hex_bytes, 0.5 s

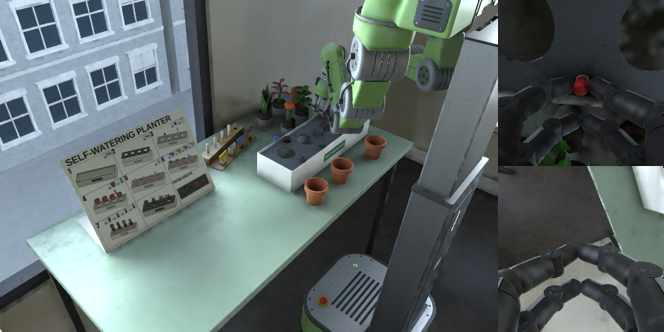R 483 746 1623, 0 100 0, -92 0 -40, 0, tips 19 -9 145, 18 4 146, -18 6 146, -18 -7 146. L 287 832 1437, -5 99 16, -67 8 -74, 11, tips 18 13 146, 18 -14 146, -18 -7 146, -18 8 146. Base. Camera 1744, 0 61 79, 100 0 0

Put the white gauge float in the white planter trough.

800800800800800800FF2800800800800800800800800800800800800800800800800800800D867FF82C7FF8007D77FF80078D806800872809800800800
